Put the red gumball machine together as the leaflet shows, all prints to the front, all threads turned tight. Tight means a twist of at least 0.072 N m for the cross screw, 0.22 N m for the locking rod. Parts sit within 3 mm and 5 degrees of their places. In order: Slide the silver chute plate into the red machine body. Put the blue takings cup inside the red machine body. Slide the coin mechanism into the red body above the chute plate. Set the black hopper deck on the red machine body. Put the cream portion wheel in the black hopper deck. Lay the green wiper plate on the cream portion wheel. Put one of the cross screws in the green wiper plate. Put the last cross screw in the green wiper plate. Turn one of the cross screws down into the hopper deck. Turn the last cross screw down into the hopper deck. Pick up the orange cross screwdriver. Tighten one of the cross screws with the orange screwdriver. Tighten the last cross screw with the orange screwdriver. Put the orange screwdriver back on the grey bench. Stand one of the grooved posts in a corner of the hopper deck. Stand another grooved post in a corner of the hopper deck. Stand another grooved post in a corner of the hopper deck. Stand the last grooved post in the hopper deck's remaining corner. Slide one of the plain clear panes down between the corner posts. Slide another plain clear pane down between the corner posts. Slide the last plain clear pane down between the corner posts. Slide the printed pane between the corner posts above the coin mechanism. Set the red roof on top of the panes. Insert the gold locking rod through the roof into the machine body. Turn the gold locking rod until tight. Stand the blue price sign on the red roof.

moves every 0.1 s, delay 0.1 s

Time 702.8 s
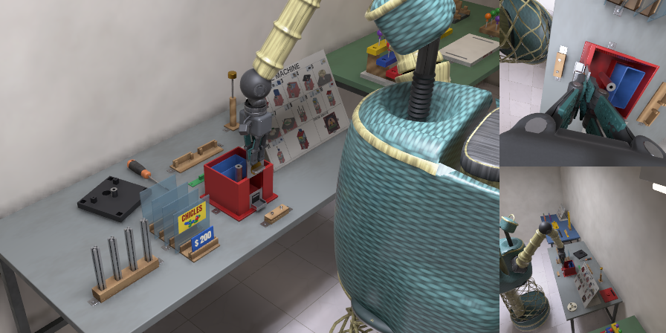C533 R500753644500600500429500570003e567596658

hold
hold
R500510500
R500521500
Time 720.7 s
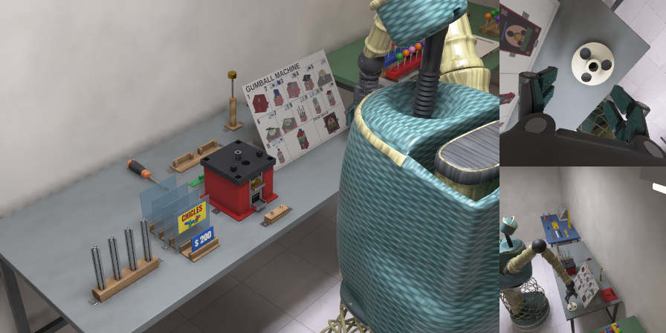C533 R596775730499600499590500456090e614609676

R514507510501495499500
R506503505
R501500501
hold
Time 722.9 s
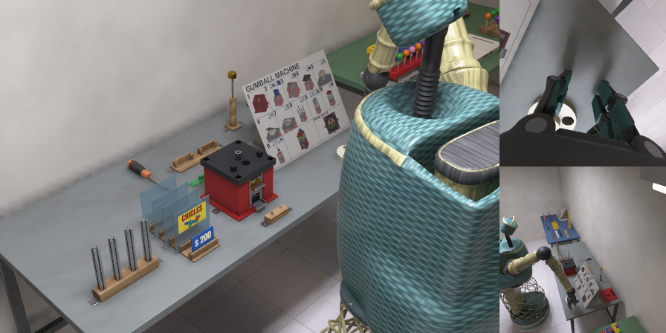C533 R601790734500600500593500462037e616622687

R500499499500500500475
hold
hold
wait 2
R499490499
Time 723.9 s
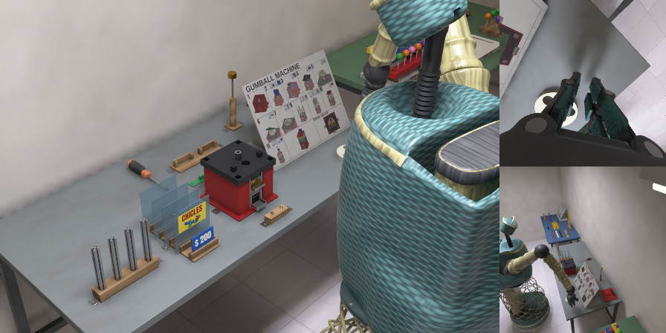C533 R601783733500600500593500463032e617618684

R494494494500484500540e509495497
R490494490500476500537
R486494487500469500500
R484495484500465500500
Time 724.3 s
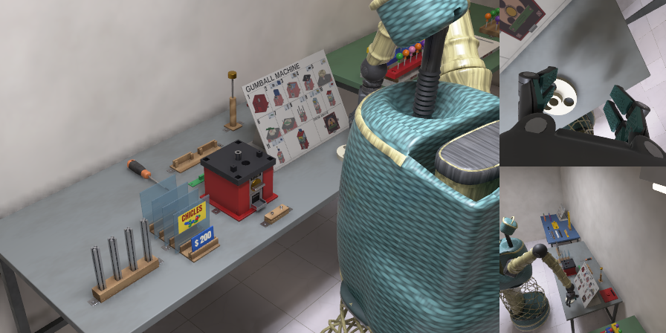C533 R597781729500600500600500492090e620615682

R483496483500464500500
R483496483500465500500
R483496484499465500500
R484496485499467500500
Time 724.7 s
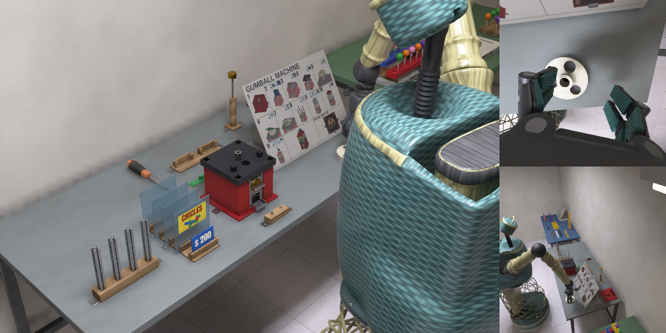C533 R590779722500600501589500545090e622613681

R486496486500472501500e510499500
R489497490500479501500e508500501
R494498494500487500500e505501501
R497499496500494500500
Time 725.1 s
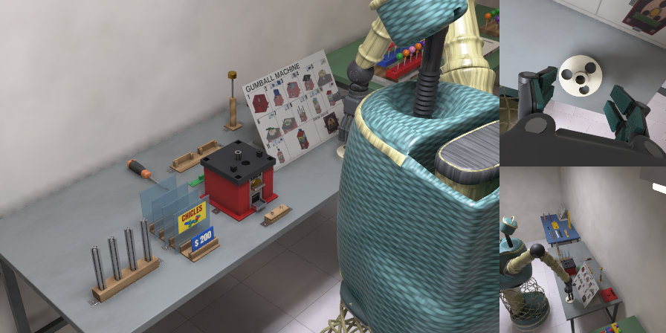C533 R584777717500600500565500576090e625612680

R499500499
hold
hold
hold
hold
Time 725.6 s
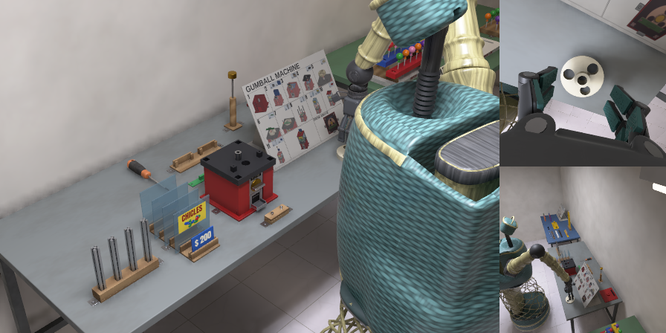C533 R584777717500600500563500578090e626613681

hold
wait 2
R500508499500500500464
R500516499
R499522499
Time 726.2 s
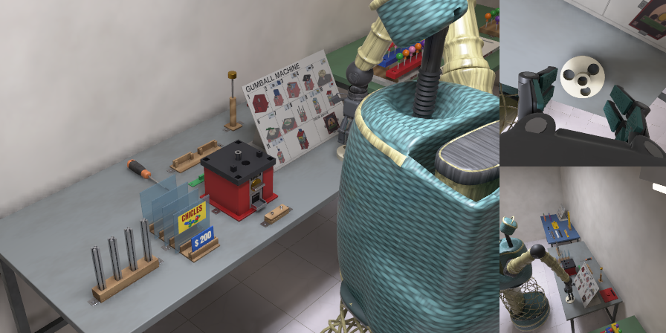C533 R584780716500600500563500578086e625613681

R499524499
R500519500
R500512500
R500506499
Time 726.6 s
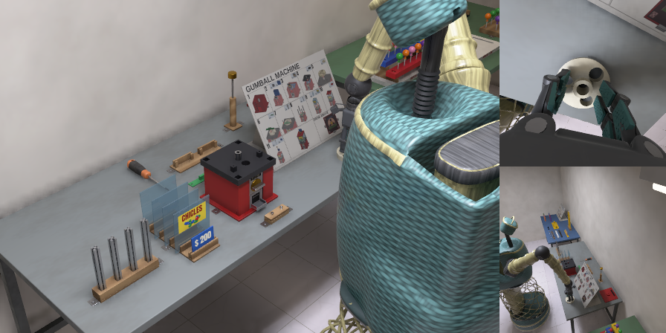C533 R584789717500600500563500578054e619620686

hold
hold
R500499500500500500460
R500499500500500500460
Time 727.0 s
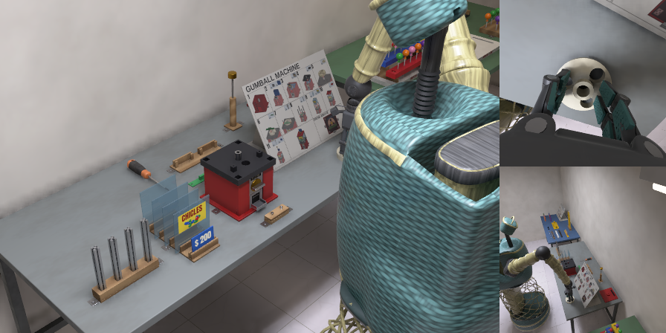C533 R584790716500600500563500578051e618621687

R500500500500500500460
R500500500500500500469
hold
hold
hold
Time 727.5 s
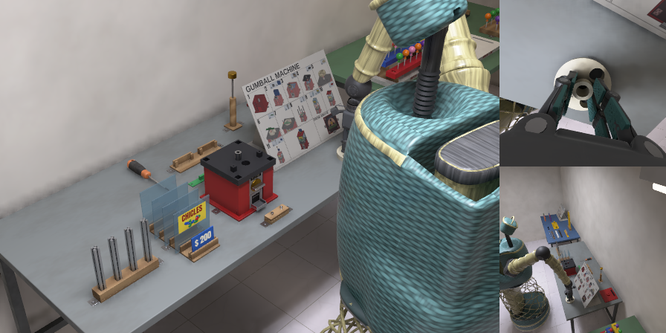C533 R584790717499600500563500578031e618621687

hold
R498489499
R495478497500499499500
R486473490500498499500
R475474483500496500500
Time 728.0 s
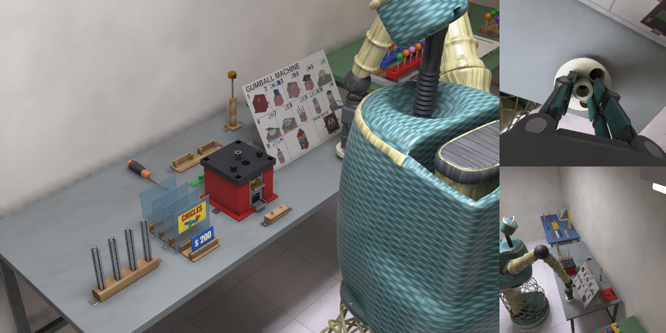C533 R582784716500600500562500578030e619617684

R466474478500495500500
R461473476500495500500e487482481
R460472475500495500500e489483482
R461472475499494500500e488484482
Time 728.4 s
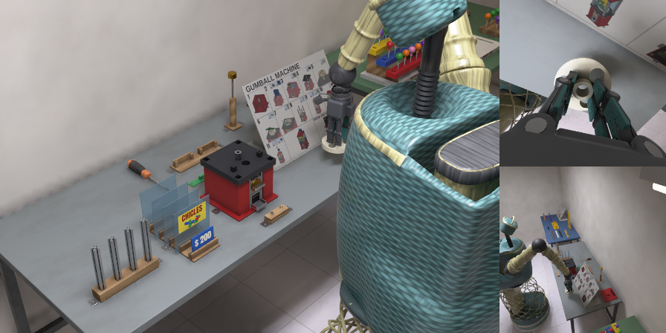C533 R567772706500600501556499583030e613609676

R460473475499494501500e489485482
R459473475500495501500e490487482
R460473475500495500500e490488483
R460472475499494500500e490489483
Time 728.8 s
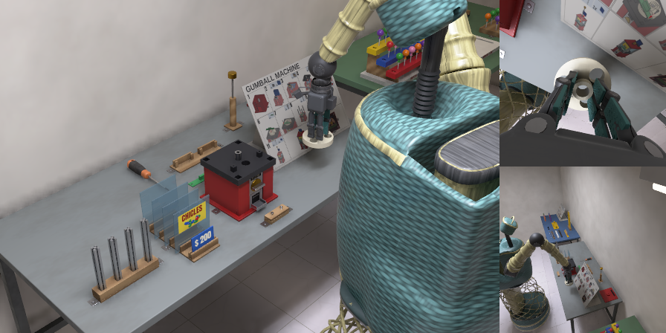C533 R549760695500600501549499587031e607601667

R460473475499494500500e490490484
R460473475500495501500e491491485
R459475475500495501500
R458477474499494500500
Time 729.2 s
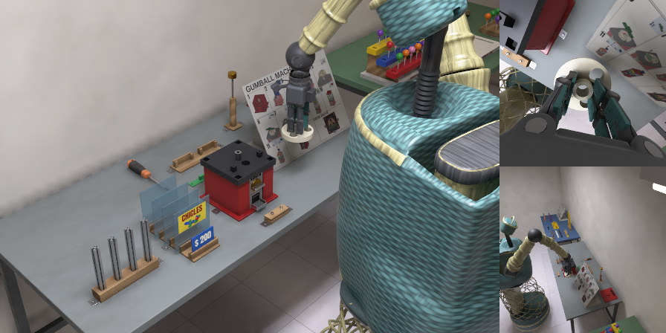C533 R532748683500600501542499591031e602596658

R457482473499494500500
R456487472499495501500
R455492472500495501500
R454496472500495500500
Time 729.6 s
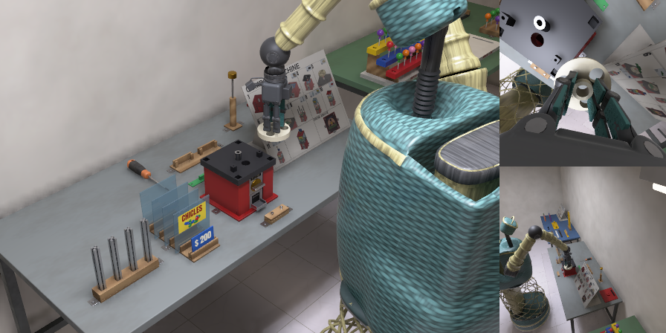C533 R512741671500600500534500594031e593595652

R455498472500495500500e470508492
R458499473500495501500
R467502479500496501500
R477507485499497501500
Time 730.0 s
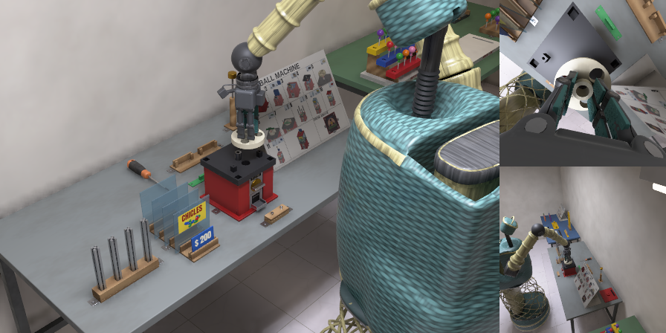C533 R492741658501600501526499597031e576598646

R487512492
R495514498
R499509500
hold
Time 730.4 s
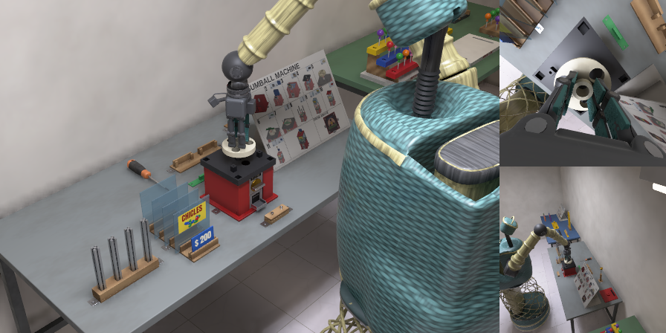C533 R488746656500600500524500597031e572601647

R501499500
hold
hold
hold
hold
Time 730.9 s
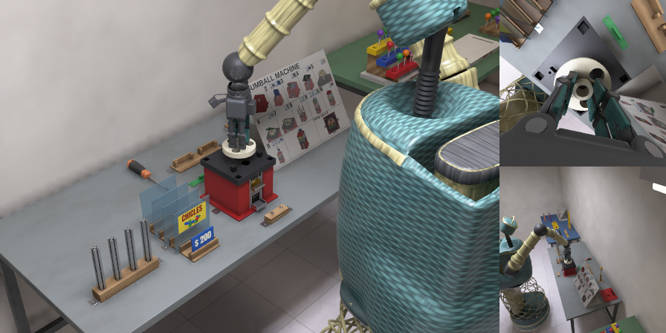C533 R488746656500600500525500597031e572601647

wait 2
R499501499500499500500
R498502498499499500500
R498503498
hold
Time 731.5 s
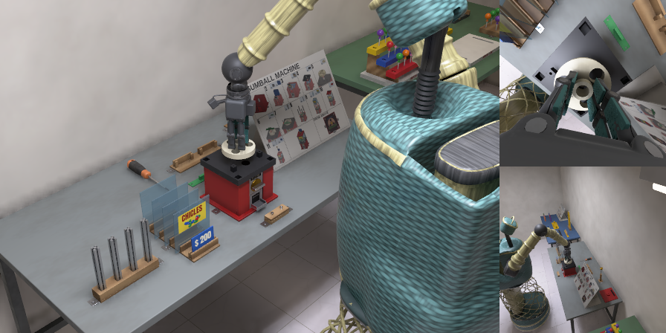C533 R488746656500600499524501597031e571602647

R500502500
R500503500
R500505500
R500504499
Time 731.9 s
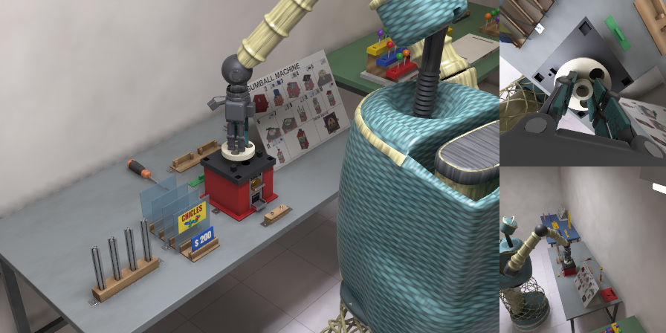C533 R488748656500600499524501597031e571603648

R500502499
hold
hold
R500506500
R500512500
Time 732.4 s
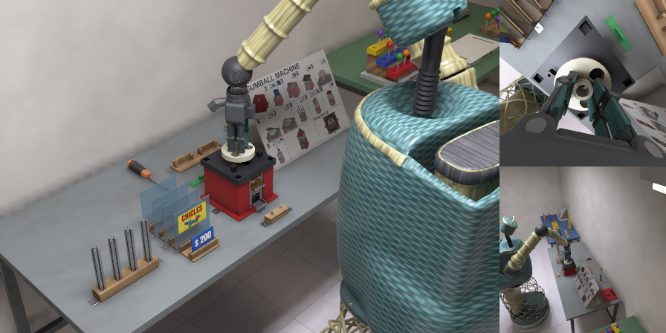C533 R488749656500600499524501597031e570603648

R500513500
R500509500
R501504499500500501500
hold
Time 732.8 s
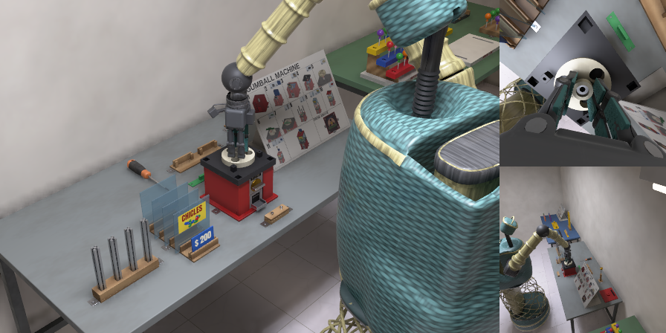C533 R488754656500600499524501597031e567605649

hold
hold
R500500500500500500519
R500498500
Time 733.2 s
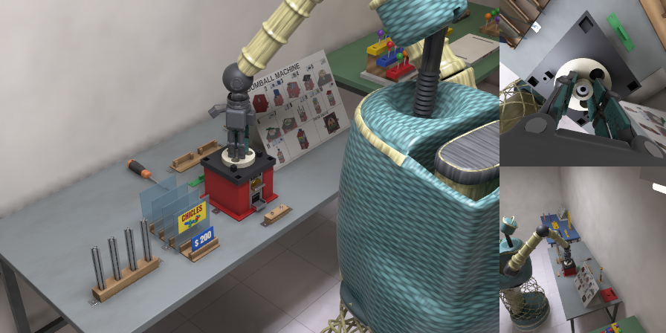C533 R488754655499600499524501597030e567605649

R500490501
R499481501500499500534
R498480502500498500500
R495485505500496500500
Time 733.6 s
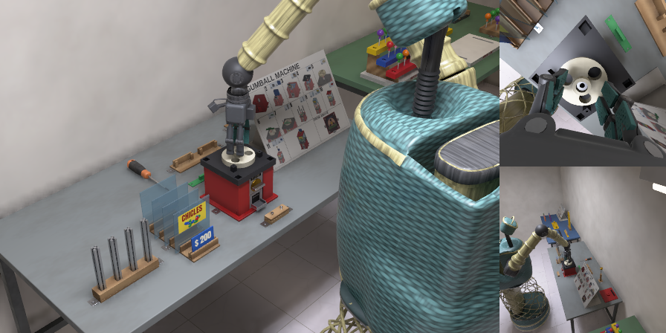C533 R488748656499600499523501597073e570603648

R489492511500489499500
R482496518500480499500e502517525
R475499527500472500500e501527534
R469500533500467500500e498533536
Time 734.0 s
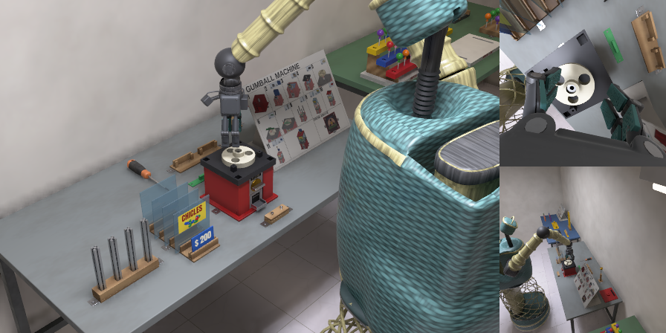C533 R482745662500600499500501600080e572606654

R467501535501464500500e494536534
R467501535501464500500e493536531
R472504529501468501500e492534525
R479507522501473501500
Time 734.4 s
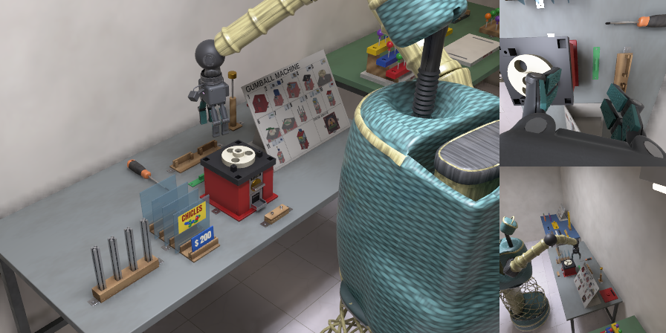C533 R467745677501600499449501586080e570622669

R486509514501481501500
R491511508501490501500
R493519505501496501500
R494529505
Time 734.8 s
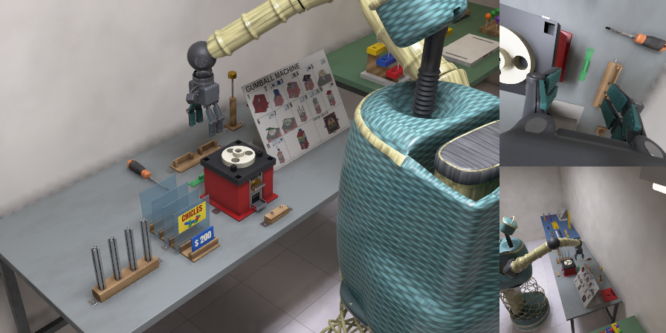C533 R462750683500600500429500571080e567632675

R497541503500500500500
R499548501e486527507
R500547500e487527507
R500541500e488523504
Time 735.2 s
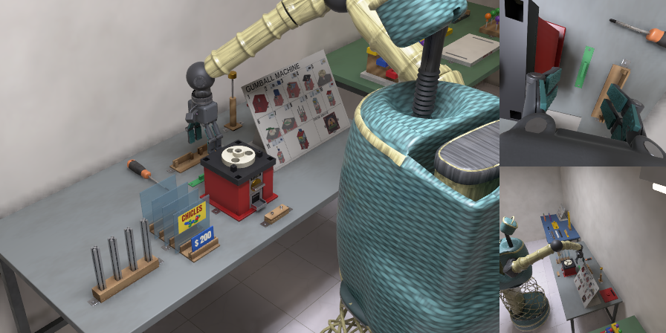C533 R461771685500600500429500570080e559645678

R500529499e491516502
R500518499
R501508500
hold
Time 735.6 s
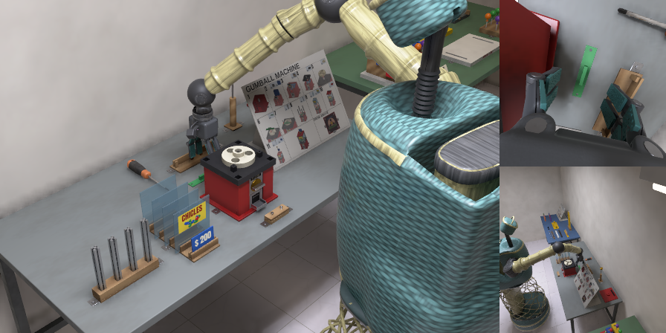C533 R461780685500600500429500570080e557650679

hold
hold
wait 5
R499507498500500500460
R497515497500500500460
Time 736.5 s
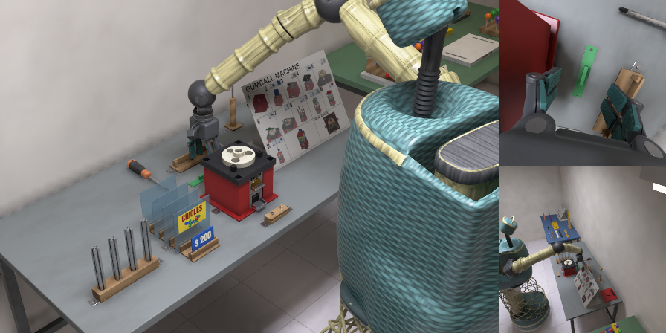C533 R461780685500600500429500570080e557650679

R496522496500499500460
R496523496500499500469
R498518497
R499511499
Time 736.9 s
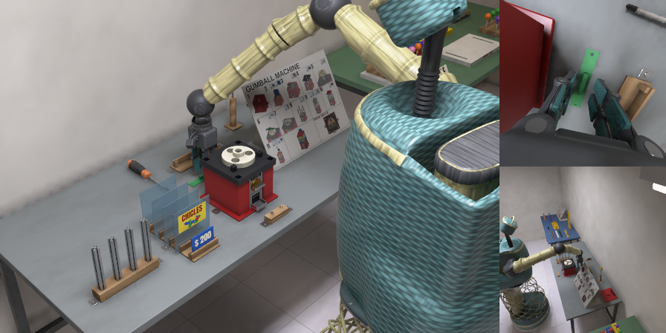C533 R459789683500600500428500570027e553655678

R500505499
hold
hold
R500500499500500500474
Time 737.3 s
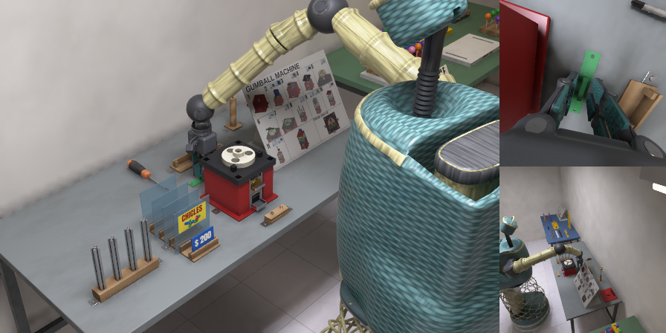C533 R459792683500600500428500570026e552657678

hold
R500500500
hold
hold
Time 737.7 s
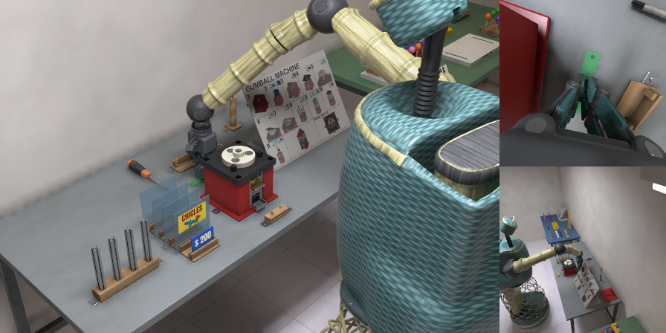C533 R459792683500600500428500570007e552657678

hold
R500490500
R500478500
R500465500e511480499
R500456499e514476499
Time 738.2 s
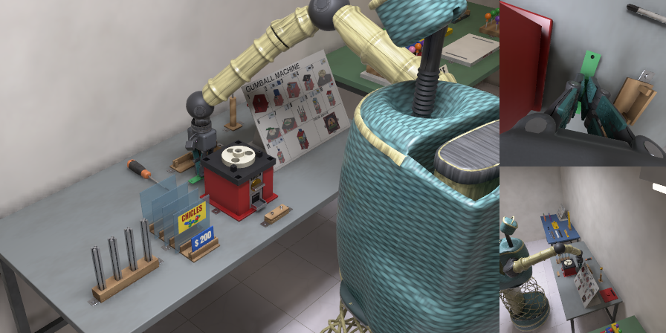C533 R459788683500600500428500570007e553654678

R500452500e515473498
R500450500e515473496
R499450499e514474495
R500451499e514475495
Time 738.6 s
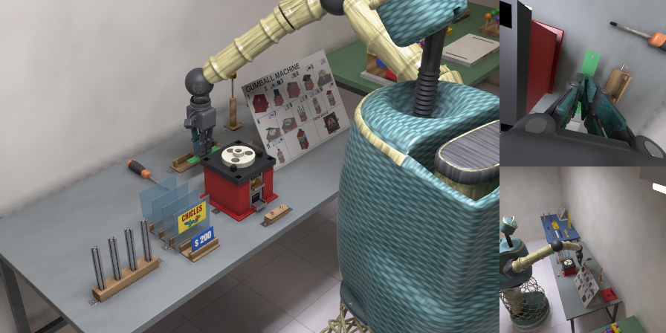C533 R459767683500600500428499570007e559642677

R503453497e516475495
R509459492e517475494
R518470483e519474493
R526482475e521473493
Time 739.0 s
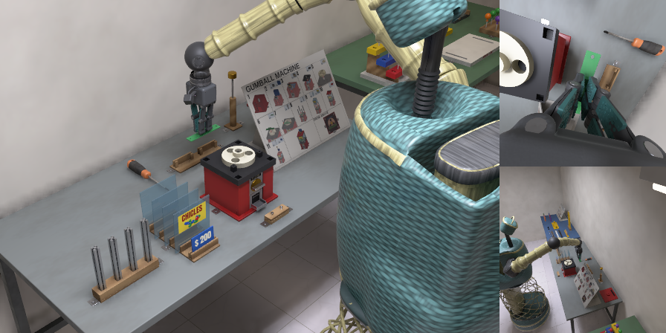C533 R461747681500600500428500570007e566631674

R532492469e521475493
R535498466e521476493
R537500465e520477492
R537500465e519478491
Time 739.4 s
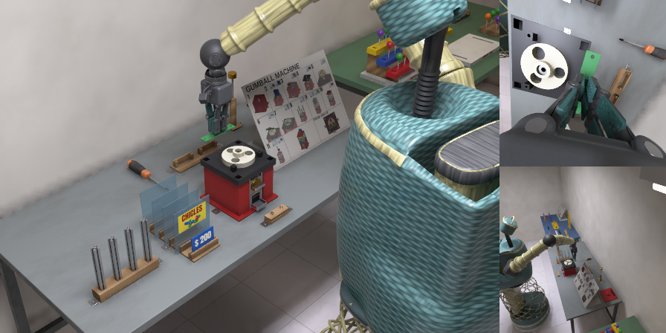C533 R474742668499600501428499570007e576619670

R535500466e517480490
R532502469e514483490
R525508476e507490493
R516514484e499497497
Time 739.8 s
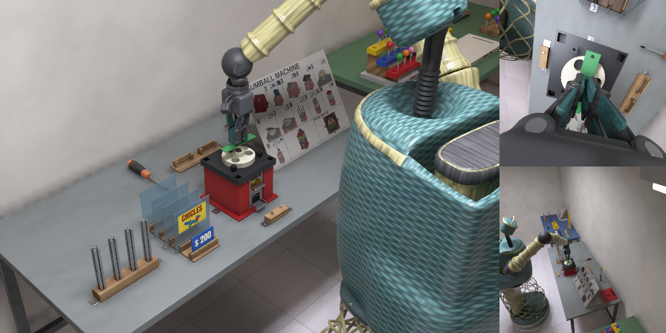C533 R490742654500600501428499570007e583609665

R507516492e494503500
R502515498
R501508500
hold
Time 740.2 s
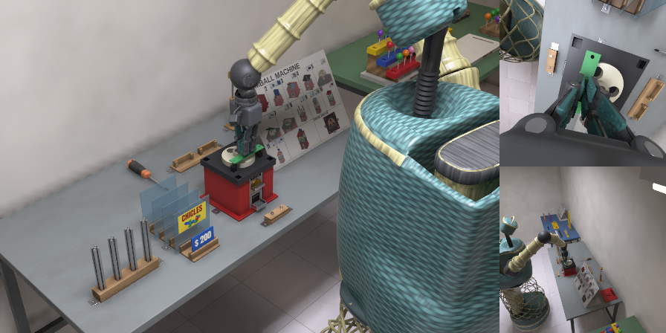C533 R494749649500600500428500570007e582610665

hold
hold
R499500500
hold
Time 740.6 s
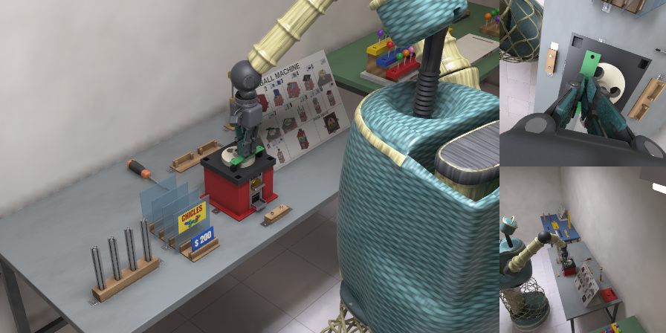C533 R494749649500600500428500570007e582610665

hold
hold
hold
R500502499501500500500
R500503499
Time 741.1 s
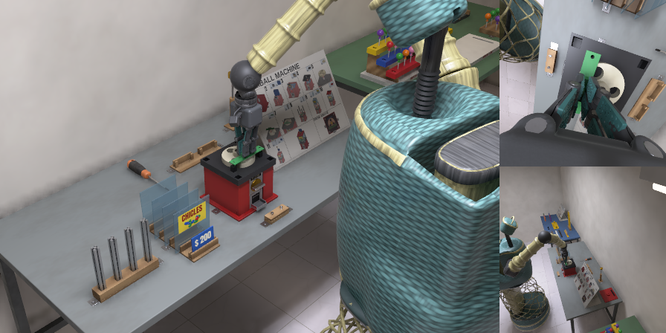C533 R494749649500600500428500570007e581610665

R499503499
R499502500
R500503501
R500504500
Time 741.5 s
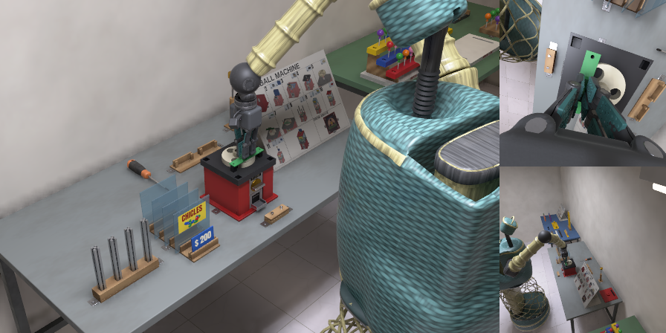C533 R494750649500600501428499570007e580610664

hold
hold
hold
R500500500501500500510
R500500500501499500507
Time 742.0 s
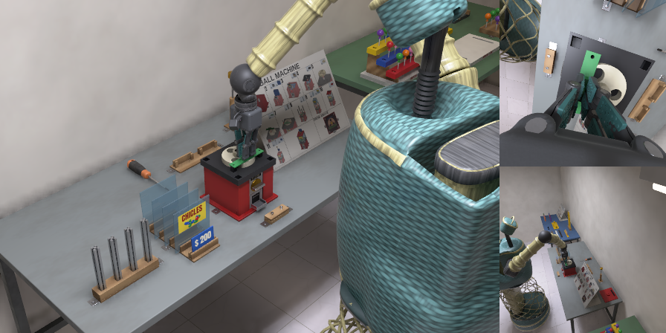C533 R494751649500600501428499570007e579610664

hold
hold
R500494499
R501484498
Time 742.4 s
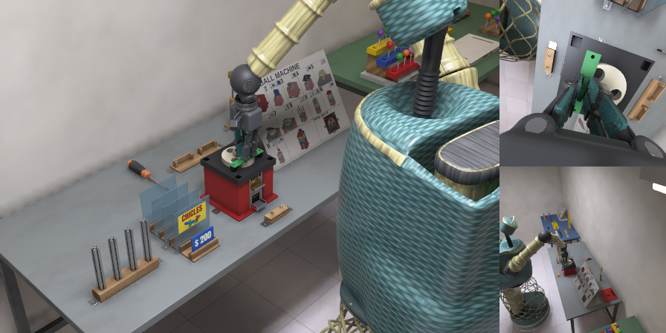C533 R494751649500600502428499569015e579610664

R505480492500501500529
R512484483
R519491473499500499500
R524496463e508485487
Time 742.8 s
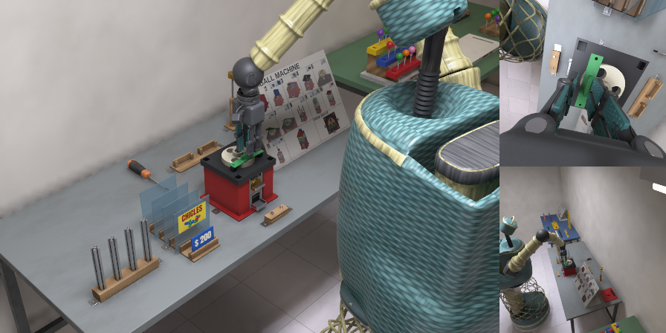C533 R498744644500600502428499570043e584603659

R526503460499500500500e503486484
R525512464e495489482
R518525473e483498485
R510539485e469509490
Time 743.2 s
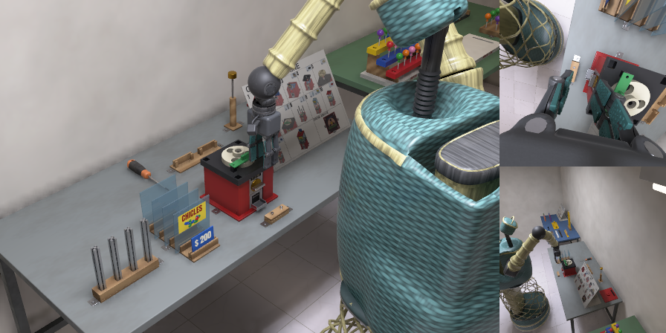C533 R507746629500600501428499570044e584599653

R504549494e460517492
R501552498e455521491
R501550499e455522489
R500546500
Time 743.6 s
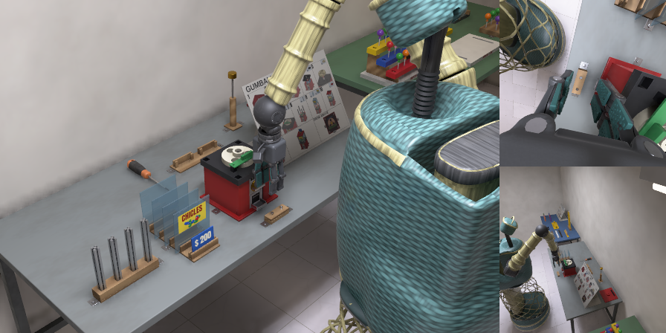C533 R510766625501600500428500570044e567605648

R500537500
R500525500
R500513500
hold
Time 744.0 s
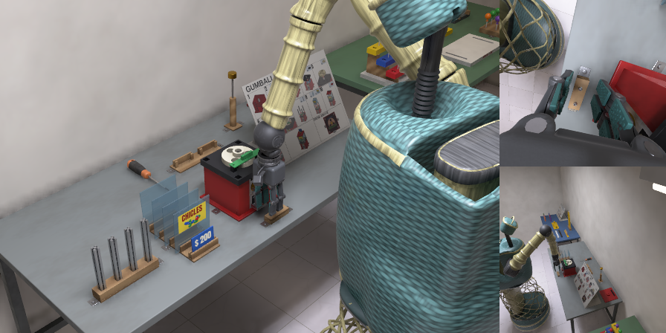C533 R510783625501600500428500570044e552614644

hold
R500500500
hold
hold
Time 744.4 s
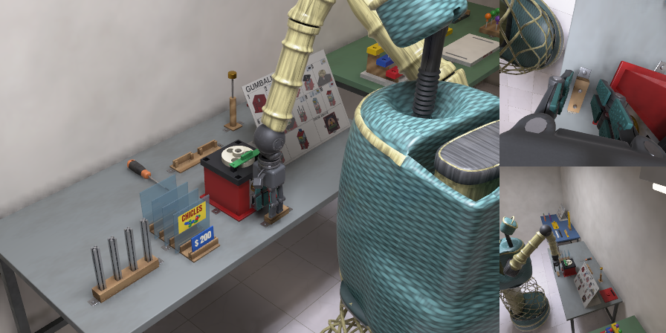C533 R510784625500600500428500570044e551614642

hold
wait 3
R500506500500500500475
R500512499
R500513498
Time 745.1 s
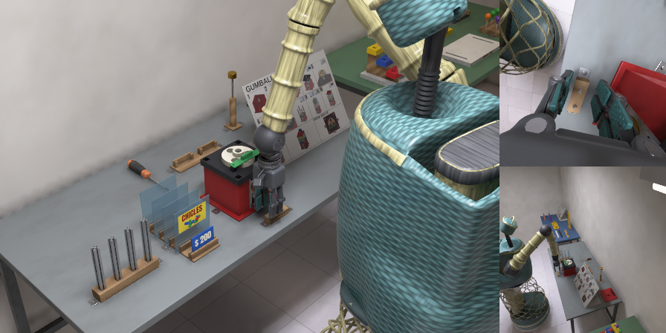C533 R510785625500600500428500570044e550615642

R500509499
R500504500
hold
hold
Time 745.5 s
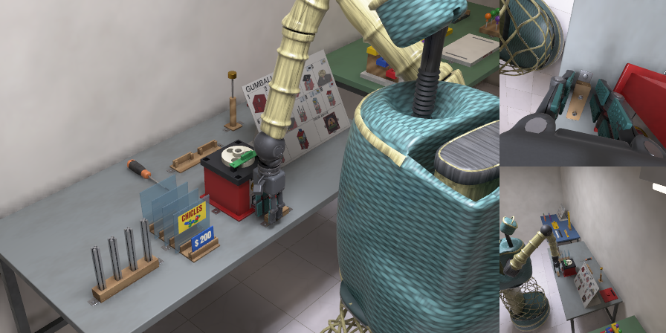C533 R510789625500600500428500570032e545617640

R500500500500500500482
hold
hold
hold
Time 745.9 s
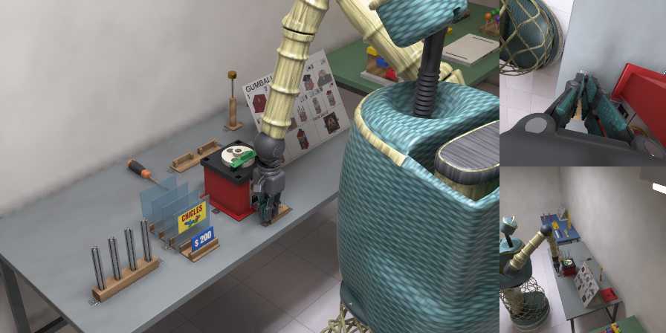C533 R510789625500600500428500570008e545617640

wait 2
R500489500
R500477500
R500464500
R500455499e543476519
